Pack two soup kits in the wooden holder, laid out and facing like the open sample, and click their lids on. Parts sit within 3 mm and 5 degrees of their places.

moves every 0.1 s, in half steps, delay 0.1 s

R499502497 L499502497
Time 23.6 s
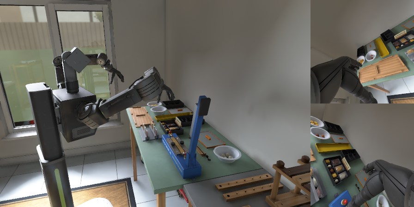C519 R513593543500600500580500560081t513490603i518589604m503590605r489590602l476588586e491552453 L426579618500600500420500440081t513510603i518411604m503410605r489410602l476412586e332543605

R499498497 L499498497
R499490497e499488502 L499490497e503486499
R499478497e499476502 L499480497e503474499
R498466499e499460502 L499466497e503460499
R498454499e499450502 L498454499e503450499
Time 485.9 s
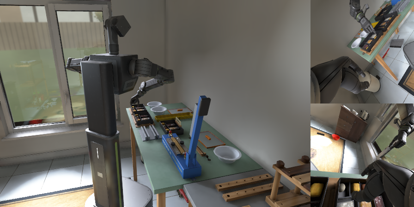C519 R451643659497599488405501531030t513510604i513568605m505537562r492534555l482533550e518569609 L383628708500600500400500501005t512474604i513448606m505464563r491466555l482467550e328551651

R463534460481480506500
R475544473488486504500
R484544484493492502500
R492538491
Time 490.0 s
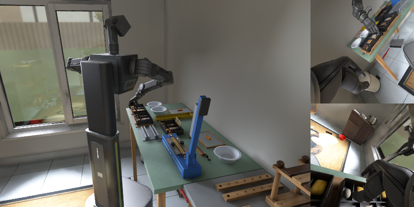C519 R450648658500600498402500519030t513510604i513568605m505537562r492534555l482533550e517572608 L383628708500600500400500501005t512474604i513448606m505464563r491466555l482467550e328551651

R495526496
hold
R493508496
R493504496
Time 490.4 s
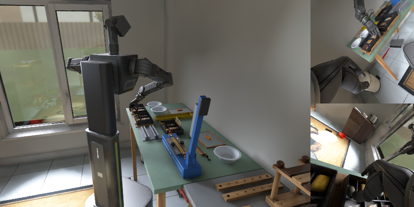C519 R450653657500600500402500519030t513510604i513568605m505537562r492534555l482533550e516574608 L383628708500600499400500501005t512474604i513448606m505464563r491466555l482467550e328551651

R491502495
R492502493
R492500493
R492500493
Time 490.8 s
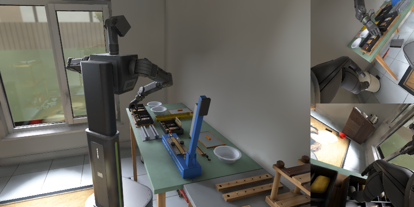C519 R449653657500600500402500519030t512510604i513568605m505537562r492534555l482533550e515575608 L383628708500600500400500501005t512474604i513448606m505464563r491466555l482467550e328551651

hold
hold
hold
R498494499
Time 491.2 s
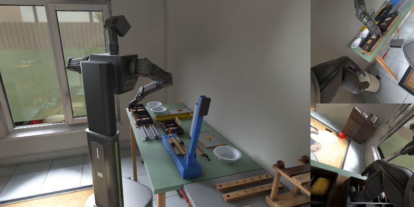C519 R449653657500600500402500519030t512510604i513568605m505537562r492534555l482533550e515574608 L383628708500600500400500501005t512474604i513448606m505464563r491466555l482467550e328551651

R498480499
R501462503
R520452517
R540448537e523478493
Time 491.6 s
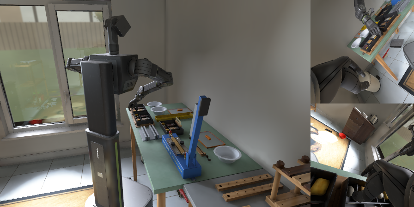C519 R449650657500600500402500519030t512510604i513568605m505537562r492534555l482533550e516573608 L383628708500600500400500501005t512474604i513448606m505464563r491466555l482467550e328551651

R561456552e520488492
R567464558e513494494
R559476549e506502496
R542482537
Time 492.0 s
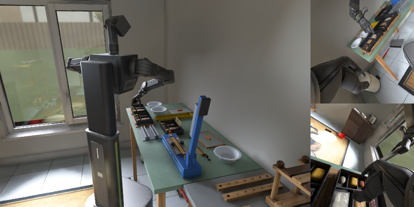C519 R457643664500600500402500519030t512510604i513568605m505537562r492534555l482533550e519569608 L383628708500600500400500501005t512474604i513448606m505464563r491466555l482467550e328551651

R525490521
R509496509
hold
hold
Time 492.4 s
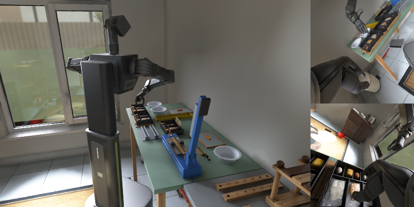C519 R463641669500600500402500519030t512510604i513568605m505537562r492534555l482533550e519569608 L383628708500600500400500501005t512474604i513448606m505464563r491466555l482467550e328551651

hold
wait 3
R487500508
R477500520
R461500534
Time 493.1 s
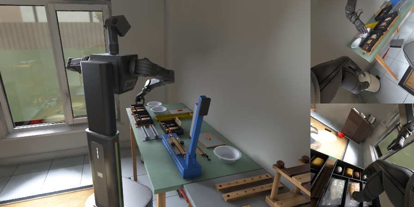C519 R463641669500600500402500519030t512510604i513568605m505537562r492534555l482533550e519569608 L383628708500600500400500501005t512474604i513448606m505464563r491466555l482467550e328551651

R454500542
R454500542
R463500534
R477500520
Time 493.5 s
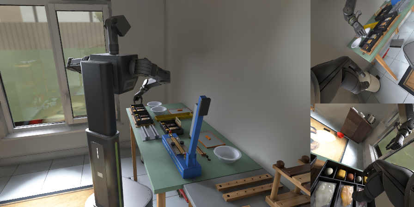C519 R457641676500600500402500519030t512510604i513568605m505537562r492534555l482533550e511571612 L383628708500600500400500501005t512474604i513448606m505464563r491466555l482467550e328551651

hold
hold
R496500499
hold
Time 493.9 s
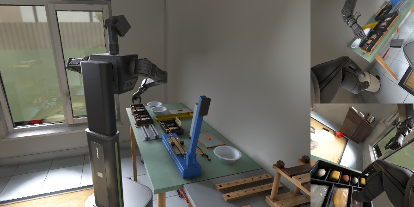C519 R455641678500600500402500519030t512510604i513568605m505537562r492534555l482533550e507571614 L384628708500600500400500501005t512474604i513448606m505464563r491466555l482467550e328551651

hold
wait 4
R494504498500504500500
R494506500500510500500
R489512503500518500500
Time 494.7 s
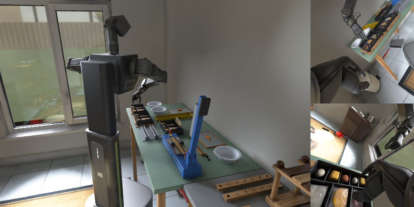C519 R454641679500600500402500520030t512510604i513568605m505537562r492534555l482533550e506571614 L383628708500600500400500501005t512474604i513448606m505464563r491466555l482467550e328551651

R488516504500524500500
R485522506500530500500
R485528508500532500500
R485538506500528500500e487534489
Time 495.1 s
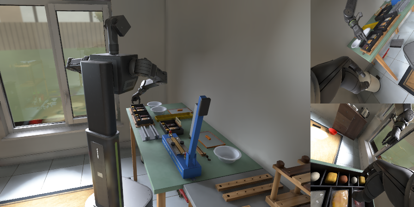C519 R453644680500600500405500533030t512510604i513568605m505537562r492534555l482533550e506572614 L383628708500600500400500501005t512474604i513448606m505464563r491466555l482467550e328551651

R488548504501522498500e479546487
R492546499e478550484
R494538498e481542487
R497526495e487530487
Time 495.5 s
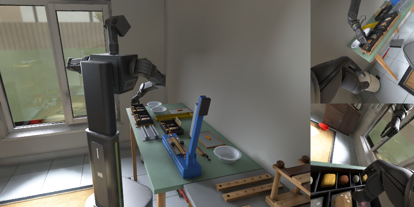C519 R452650681500600500410500543030t512510604i513568605m505537562r492534555l482533550e503577612 L383628708500600500400500501005t512474604i513448606m505464563r491466555l482467550e328551651

R498516493e493522489
Re497518489
R501504492500500500500
R501502492
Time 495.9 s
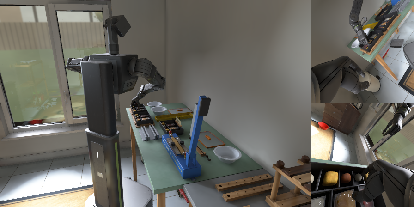C519 R452653681500600500410500544030t512510604i513568605m505537562r492534555l482533550e502581611 L383628708500600500400500501005t512474604i513448606m505464563r491466555l482467550e328551651

R501500492
hold
hold
R497496497
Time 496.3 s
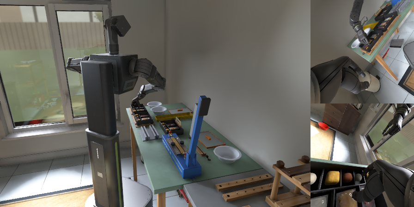C519 R452653680500600500410500544030t512510604i513568605m505537562r492534555l482533550e503582610 L383628708500600500400500501005t512474604i513448606m505464563r491466555l482467550e328551651

R496494499
R496482499
R496468499
R494450500
